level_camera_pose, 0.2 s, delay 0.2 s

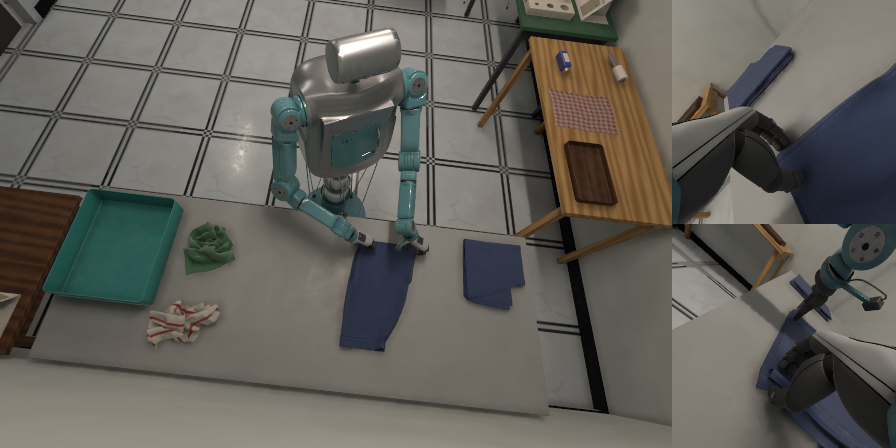R 207 1379 472, 5 100 -1, 98 -5 -21, 32, tips 16 30 122, 21 75 125, 4 77 124. L 444 1379 449, -4 100 1, -97 -4 24, 43, tips 14 -18 124, 21 -76 125, 4 -77 125. Base. Camera 2195, 6 92 38, 100 -6 0
R552845368505600499598495479032t500500500i500500500m500500500 L611845362496600501403496524043t500500500i500500500m500500500 B500500500

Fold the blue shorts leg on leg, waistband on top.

R552846368504600499598496480029t500497501i500495500m500495501 L610845363496600501403496523018t502480497i499514498m500508499
